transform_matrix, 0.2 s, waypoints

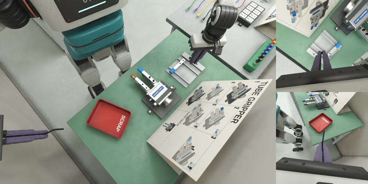R 404 -364 141, 16 55 -82, 96 -28 0, 4. L 418 340 88, 0 -1 -100, -43 -90 0, 8. Base. Camera 605 -102 703, -28 20 -94, 51 86 3
right matrix: 0.229 0.961 0.157 0.404 0.787 -0.278 0.550 -0.364 0.572 -0.002 -0.820 0.141; gripper: 0.004
left matrix: 0.904 -0.428 0.001 0.418 -0.428 -0.904 -0.005 0.340 0.003 0.004 -1.000 0.088; gripper: 0.008
base: 0.000 0.000 0.000

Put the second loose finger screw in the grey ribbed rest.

right matrix: 0.229 0.961 0.157 0.404 0.788 -0.278 0.550 -0.364 0.572 -0.002 -0.821 0.141; gripper: 0.000
left matrix: 0.801 -0.599 0.005 0.420 -0.599 -0.801 0.002 0.383 0.002 -0.004 -1.000 0.080; gripper: 0.000
